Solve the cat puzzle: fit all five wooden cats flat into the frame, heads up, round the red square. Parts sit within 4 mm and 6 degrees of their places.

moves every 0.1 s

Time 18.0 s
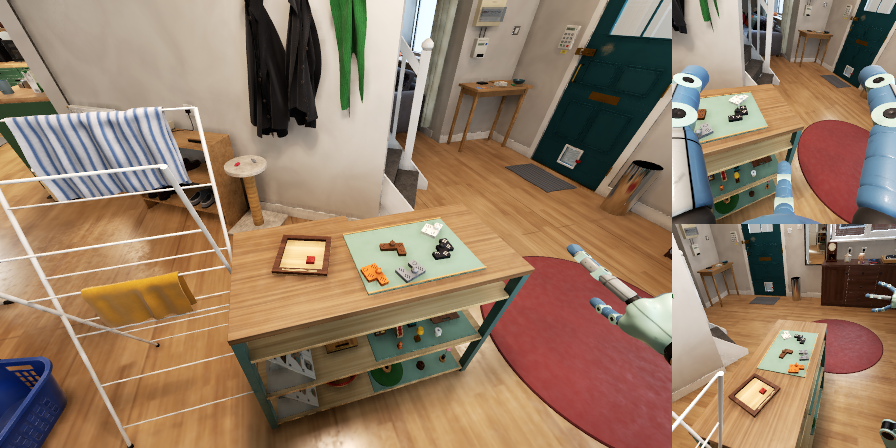C538 R623587326521510597590537477142t500418647i571541647m429541647e561511246

hold
B504500500
B513498500
B526496500
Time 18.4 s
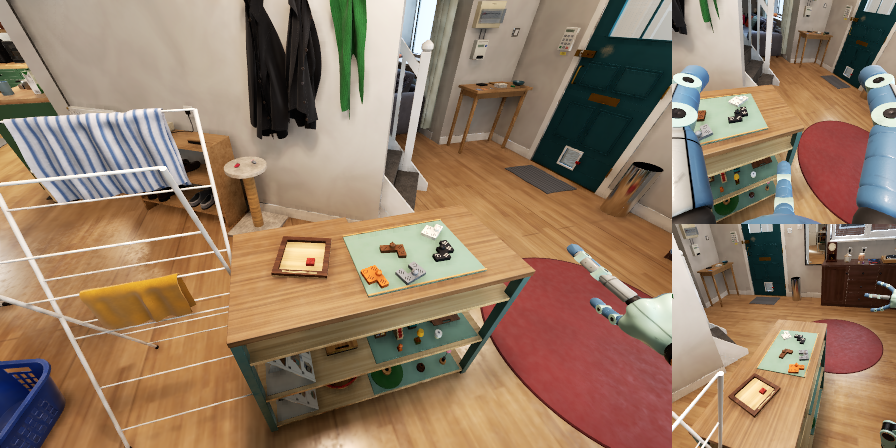C538 R623586326521509597590537477142t500418647i571541647m429541647e562511246

B539495499
B550494499
B557492500
B561492500
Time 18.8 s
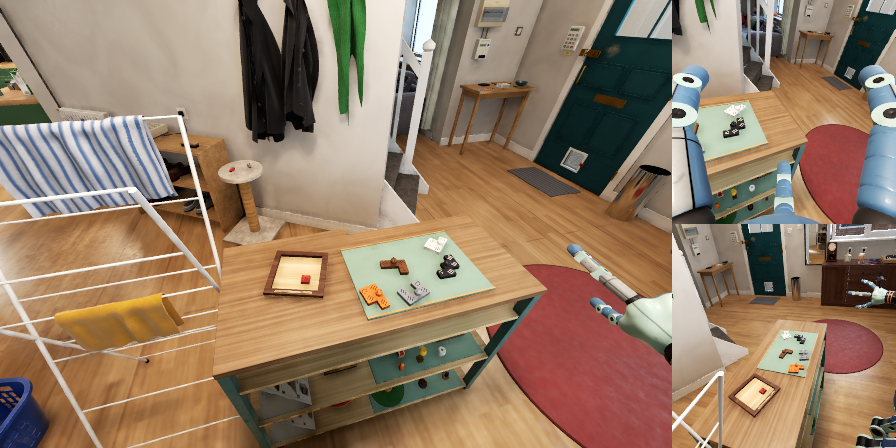C538 R623586326521510597590537477142t500418647i571541647m429541647e561511242

B563492499
B561492499
B554492499
B546494500
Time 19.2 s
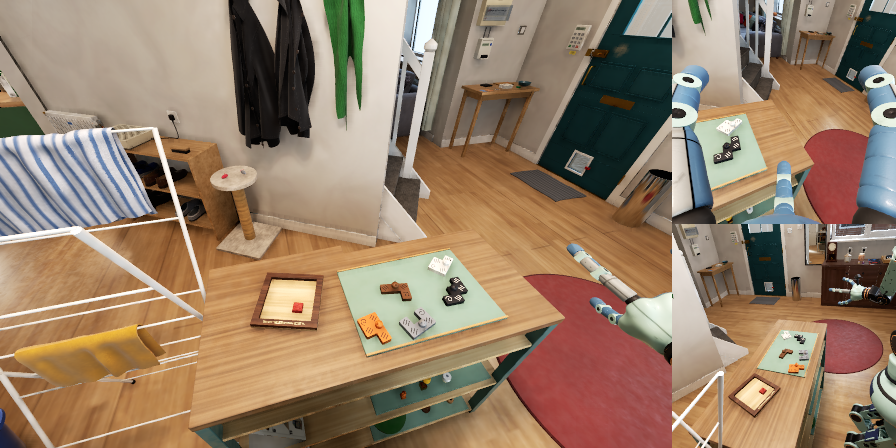C539 R623587326521510597590537477142t500418647i571541647m429541647e561511242

B536495500
B523497500
B511499500
hold
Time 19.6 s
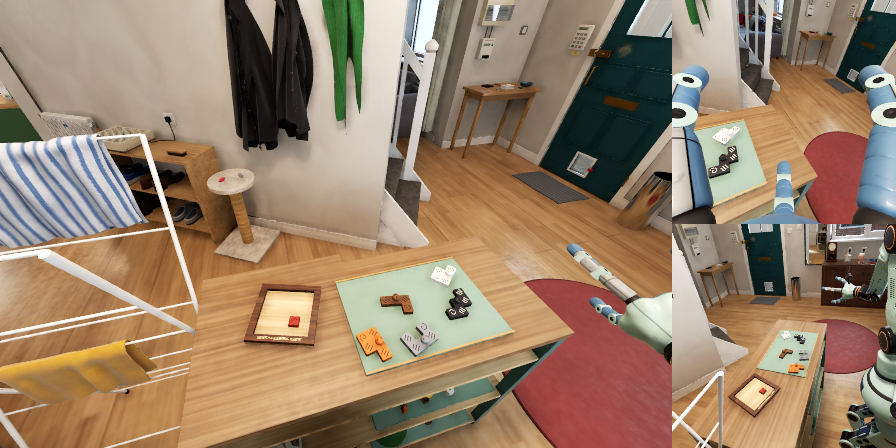C539 R623587326521510597590537477142t500418647i571541647m429541647e561511245

hold
hold
hold
hold
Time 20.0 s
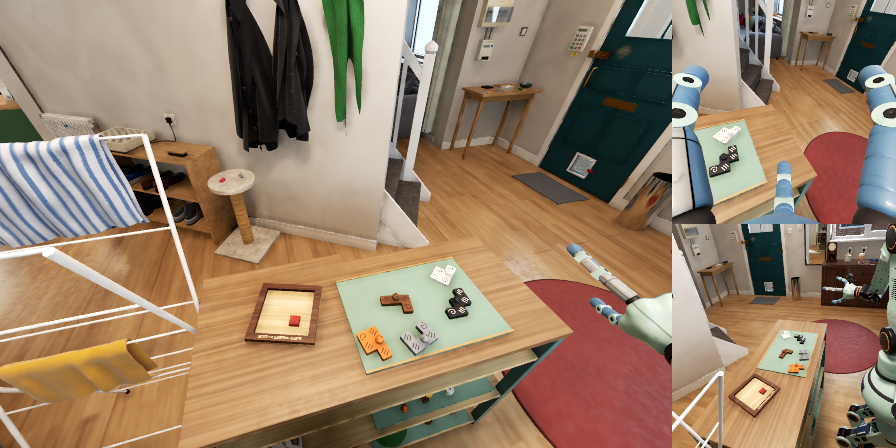C539 R623587326521510597590537477142t500418647i571541647m429541647e561511245

hold
hold
R499501502496500500500t500509500i492495500m508495500
R498504506490500501500t500512500i490494500m510494500
R495506511484501501500t500511500i490495500m510495500
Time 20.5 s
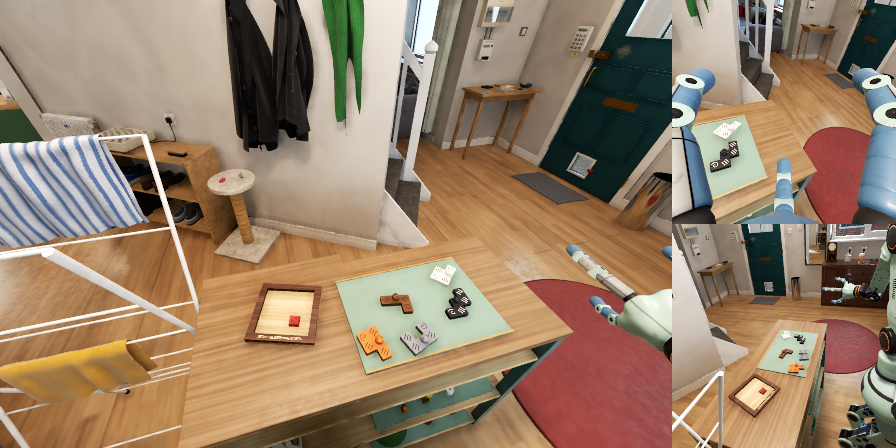C538 R623588327521517596590536475132t500426647i564537647m436537647e559511244

R494508515479501501500t500508499i491495499m509495499
R493510517475500502500t500506500i491495500m509495500
R493511517475500502500t500505500i491494500m509494500
R494510516478501501500t500506500i490494500m510494500
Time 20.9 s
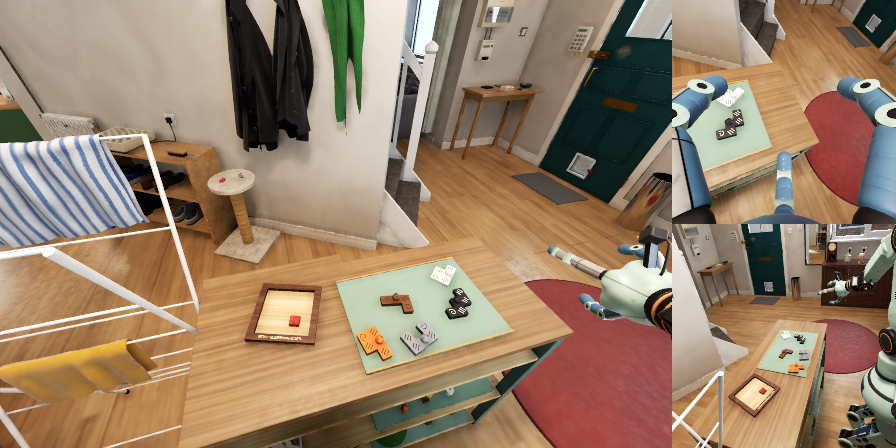C538 R620593334520548585589527464109t500435647i553531647m447531647e552510240

R495508515482501500500t500507500i490494500m510494500
R496507513485500500500t500508500i490495500m510495500
R497507512487500501500t500508500i490494500m510494500
R496508511489500501500t500508500i490494500m510494500
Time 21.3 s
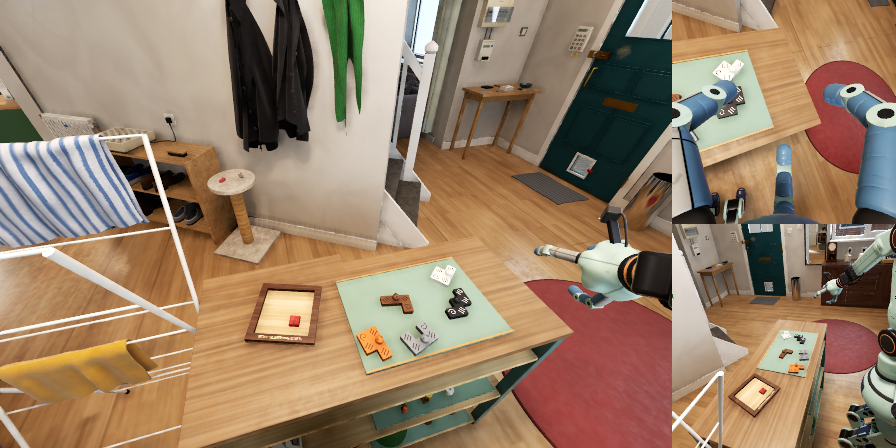C538 R618597339520567572589519458085t500444647i541524647m459524647e554510241

R496508512490500501500t500508500i490494500m510494500
R495508512490499501500t500508500i489494500m511494500
R495510513489499501500t500511500i489494500m511494500
R493512517488499501500t500512500i490494500m510494500
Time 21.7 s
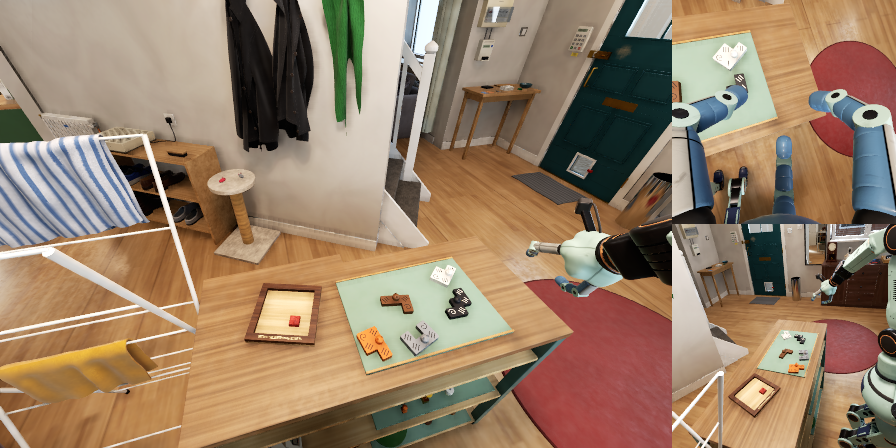C538 R616600344519576562589514456063t500453647i531518647m469518647e557511246

R492515521487499500500t500512500i495497500m505497500
R490521529487498500500t500512500i496498500m504498500
R487526537487497500500t500504499i498499499m502499499
R484530541490496500500t500507498i489494496m511494496
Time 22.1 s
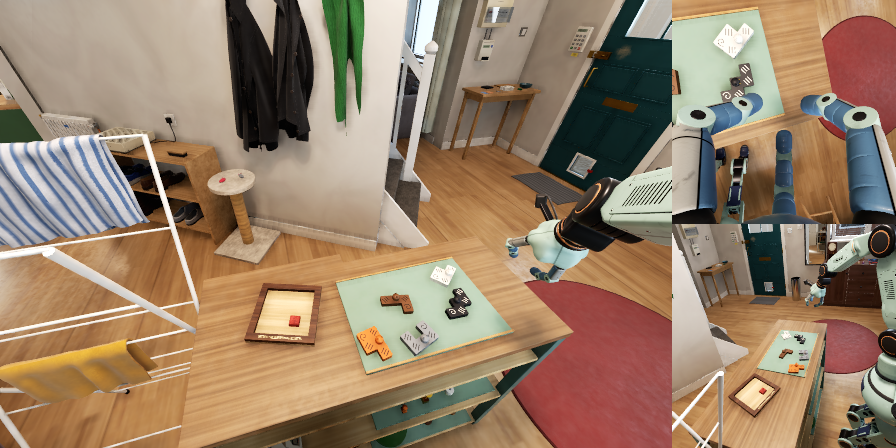C538 R612608354517587547590505457041t500468647i523513647m477513647e564515261

R483533543494495500500t500505500i499500500m501500500
R483533542498494500500t500503501
R483533541500494500500i504502501m496502501
R484534540498495502500t500501500
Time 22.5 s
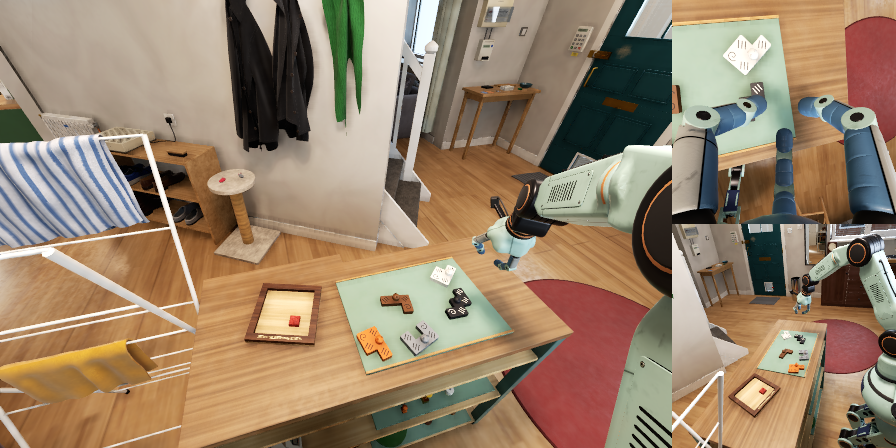C538 R603624375514591540593501464035t500472647i521513646m479513646e568525279

R485535539494495503500i501500500m499500500
R487536537488495504500
R489536533482496505500t500501500
R492533525481497505500
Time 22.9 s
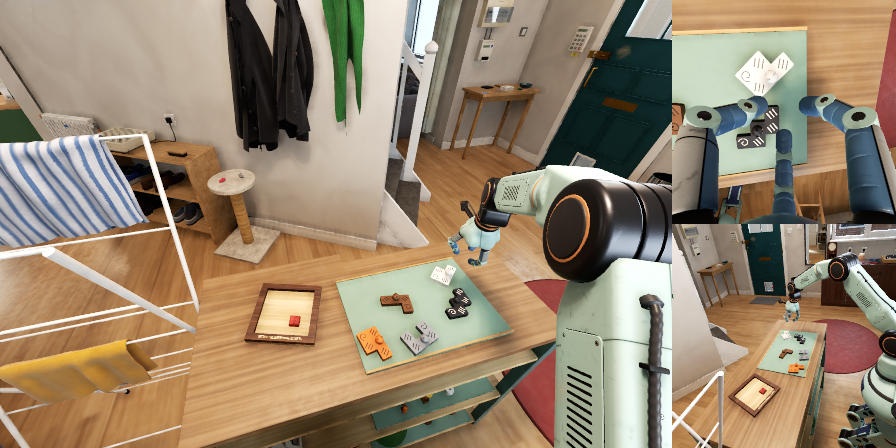C538 R598638389507596527595501470035t500473646i522513646m478513646e571545299

R494530519484498504500
R496526513487499504500
R497524509490499503500
R499519505495499501500
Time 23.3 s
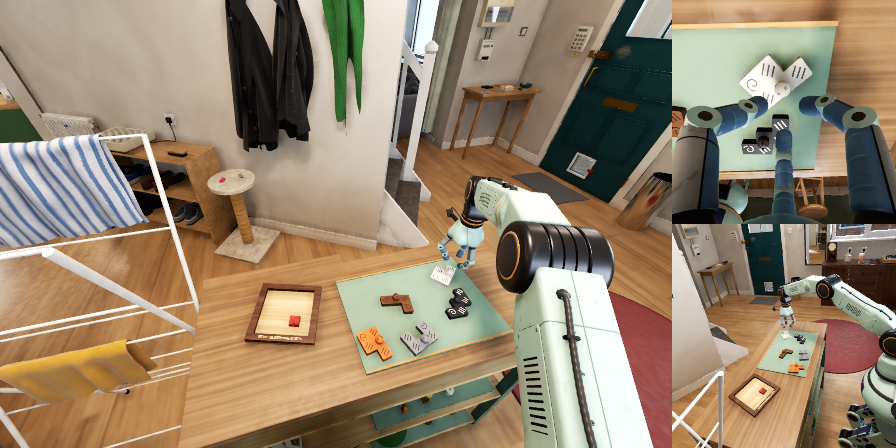C539 R595652396500600502596500473035t500474647i522513646m478513646e574568313

R499515502498500500500
R499507501
R500503500
hold
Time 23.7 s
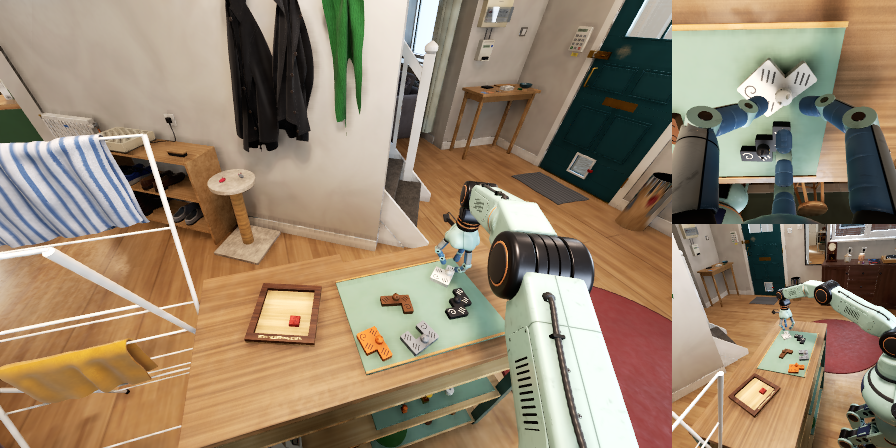C538 R595656396500600500596500473035t500474647i522513646m478513646e574573315

R500500500
R500501500
R500507500
R499514500500500501500
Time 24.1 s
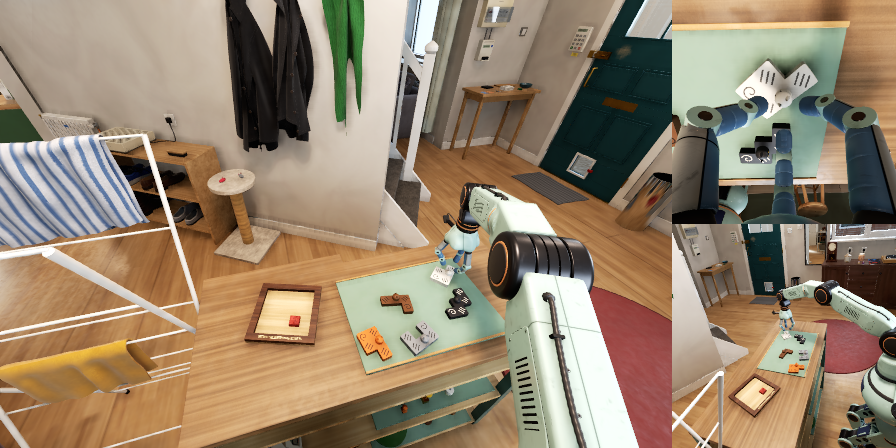C538 R595658396500600500596500473035t500474647i522513646m478513646e574573315

R499519500
R500521500t500505500i496498500m504498500
R500518500
R500512501t500505500i496498500m504498500
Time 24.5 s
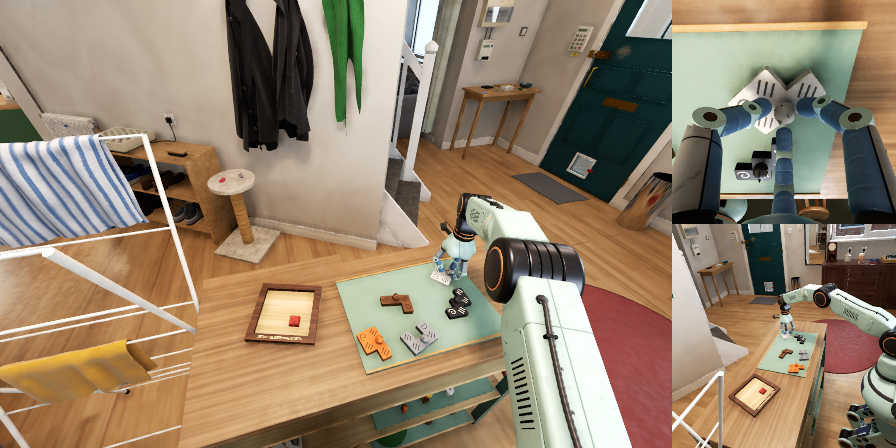C538 R595666396499600500596501473028t500478647i519511646m481511646e574577316

R500507500t500505500i496498500m504498500
Rt500505500i496498500m504498500
Rt500505500i496498500m504498500
R500499500t500505500i496498500m504498500
Rt500500499i500499500m502499500
